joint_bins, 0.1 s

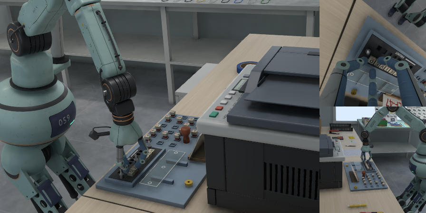R joints 24 41 100 9 35 -123, 443 -200 63, -3 5 -100, -3 100 5, 27, tips 0 -22 147, 19 11 147, -19 10 146. Torso joints 272. Base. Camera 1126 -1231 811, -44 80 -42, 89 44 -9

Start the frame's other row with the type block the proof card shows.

123 123 135 128 126 133 48 128 128 128 128 128 128 128 128 128 128 128 128 128
